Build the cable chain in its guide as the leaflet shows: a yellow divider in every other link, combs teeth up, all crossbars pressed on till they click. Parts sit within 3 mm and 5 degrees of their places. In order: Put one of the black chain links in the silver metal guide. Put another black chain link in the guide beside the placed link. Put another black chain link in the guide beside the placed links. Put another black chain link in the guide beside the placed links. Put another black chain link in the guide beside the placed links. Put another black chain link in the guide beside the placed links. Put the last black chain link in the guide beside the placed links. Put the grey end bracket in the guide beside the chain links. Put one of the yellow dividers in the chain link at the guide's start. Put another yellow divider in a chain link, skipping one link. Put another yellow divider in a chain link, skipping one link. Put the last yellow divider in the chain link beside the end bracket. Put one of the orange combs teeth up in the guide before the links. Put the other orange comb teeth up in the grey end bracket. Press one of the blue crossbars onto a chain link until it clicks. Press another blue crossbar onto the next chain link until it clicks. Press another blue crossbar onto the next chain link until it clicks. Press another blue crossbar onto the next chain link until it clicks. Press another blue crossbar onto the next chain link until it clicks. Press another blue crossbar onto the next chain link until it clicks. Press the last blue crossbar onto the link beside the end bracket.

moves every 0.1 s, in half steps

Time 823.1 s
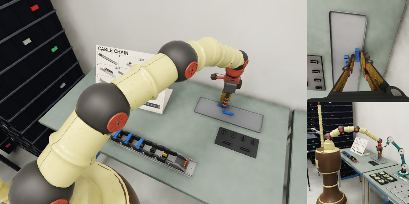C549 R577700416500600501532499595017e507580353

hold
hold
hold
hold
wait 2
R495472496
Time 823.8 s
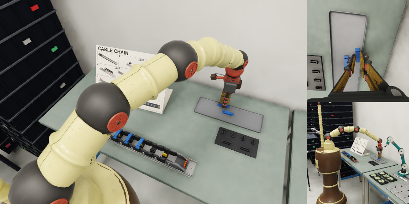C549 R577700416500600501532499595015e507580353

R490446493
R470428480500496500500
R439434462499492502500
R412446447499480502500
R399460438499468502500
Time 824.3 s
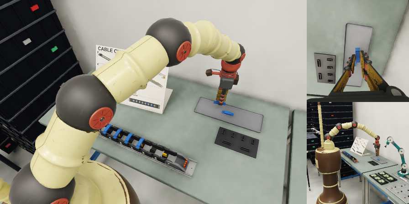C549 R566686409501600501525499597015e499560347

R391476432499456502500
R391482432499448502500
R391486432496446502500
R391488432496444502500
R390490431499444502500
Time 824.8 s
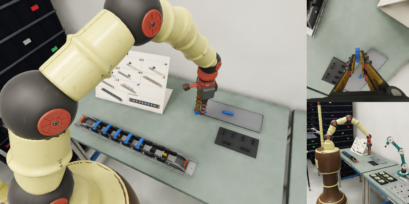C549 R539682391501600501481500598015e484539337

R390490431499444502500
R390490431499444502500
R391490432498444503500
R391492432498446503500
R391494432499446502500
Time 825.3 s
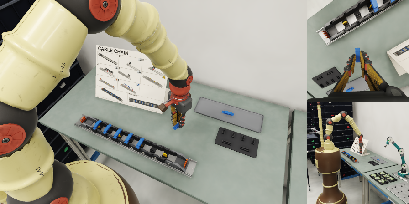C549 R511680373501600501436500577015e468526326

R390498431499446502500
R394502432499450502500
R404510439499462502500
R419516448500476503500
R446526465500486503500
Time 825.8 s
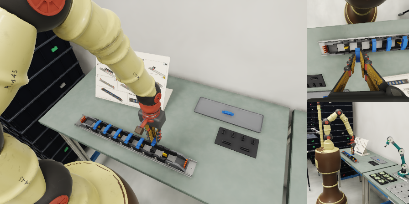C549 R485682356501600501412500547015e455520317

R471534479
R490530490499498502500
R498518496
hold
R500498497
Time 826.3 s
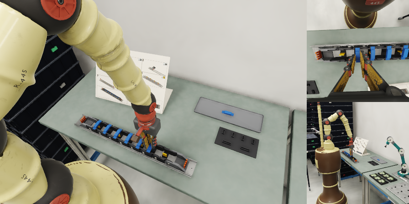C549 R481688354499600500411499545015e457523320

hold
hold
hold
hold
R503498500
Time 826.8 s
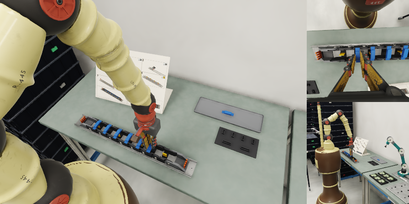C549 R481688354500600501411499545015e457523320

R504498498
hold
hold
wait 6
R501498498
R502502497
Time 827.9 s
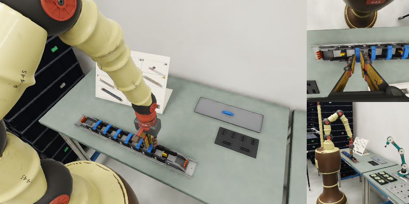C549 R482688354500600501411499545015e457523320

R502504497
R502504497
R501504498
R500508497
R500510497
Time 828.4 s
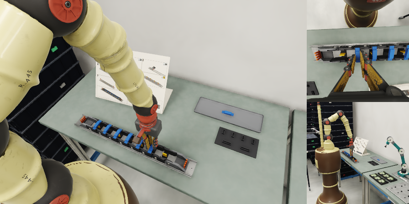C549 R483691354500600500411499545015e458524321

R500510497
R498508499
R498510499
R500516497
R501496498
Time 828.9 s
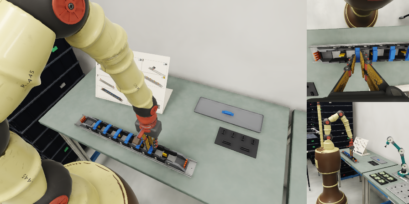C549 R482692354500600501411499545015e459525323

R501496498
hold
hold
hold
hold
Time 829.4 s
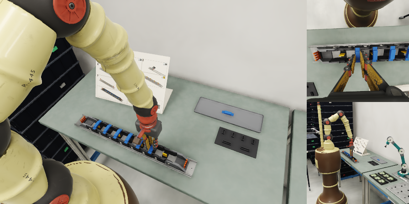C549 R483692354500600501411499545015e459525322

R500496497502500501510
R500496497502500501509
hold
hold
hold
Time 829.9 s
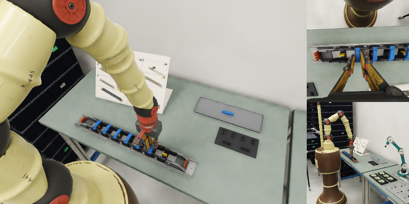C549 R483691354499600501411499545021e459525322

hold
R498498499
hold
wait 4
R498496496
hold
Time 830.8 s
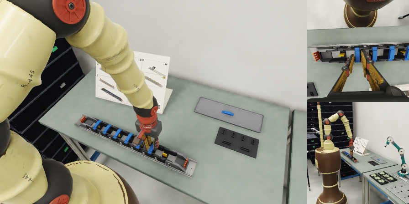C549 R482691354499600501411499545024e459525322

R500498497
hold
hold
R503470500
R510448503501500498504
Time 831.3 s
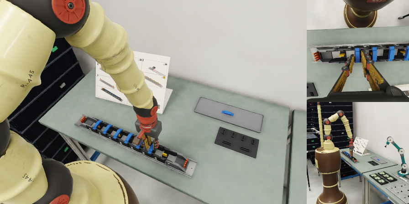C549 R482690354499600501411499545024e458524321

R543448519501504498500
R580466537500512500500
R608482552499530502500
R619492558497546500500
R622496558498558499500
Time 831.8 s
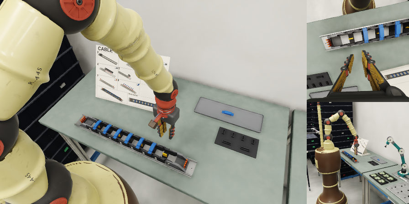C549 R503682364499600501421499561028e465524322

R618496555501562498500
R617496554501566498500
R617498557500566497500
R618500560500566497500
R618502560501566498500
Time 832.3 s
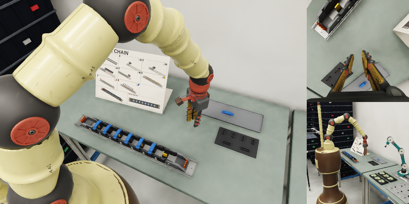C549 R534683380499600500468500595028e482536332

R617502557501566498500
R617502557500566497500
R616504558501564496500
R613510559501560496500
R601516552502548497500
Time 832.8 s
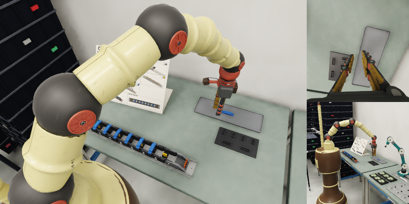C549 R565685396499600499526501597028e499554341

R585522543502534497500
R557530530502518497500
R533532517502508497500
R510526507
R499514502
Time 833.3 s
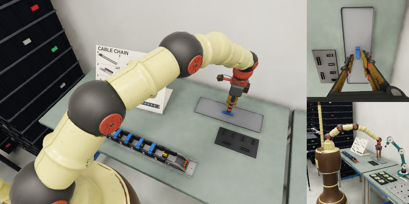C549 R579693404499600500542500591028e508570346

R496506499
hold
hold
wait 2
R496496499
R494494501
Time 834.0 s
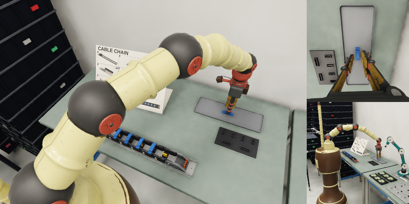C549 R579694404500600501542499591028e508571346

hold
hold
R496496499
hold
hold
R497496498
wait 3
R501510496
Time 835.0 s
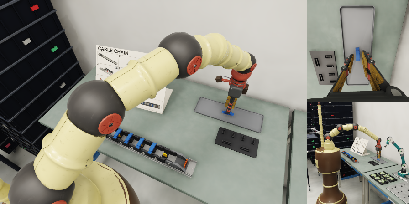C549 R579694404500600501541499591028e508570346

R503522492498500499500
R502526494
R500516500500500500500
R497506500
R495500496
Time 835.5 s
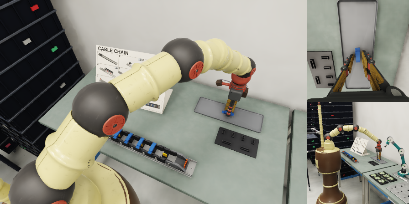C549 R580700403500600500542500591028e509575346

hold
hold
R497496500500500500479
hold
hold
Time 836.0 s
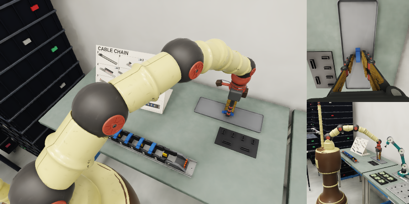C549 R580700403500600500542500591028e509575346

R497496498
hold
hold
hold
hold
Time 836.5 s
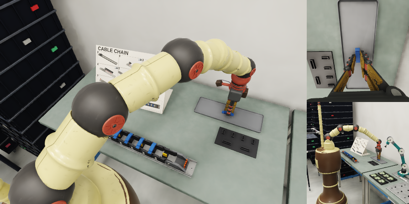C549 R580700403500600500542500591015e509575346

hold
hold
R497470498
R491444496
R469426482501496498500
R439432462500488500500
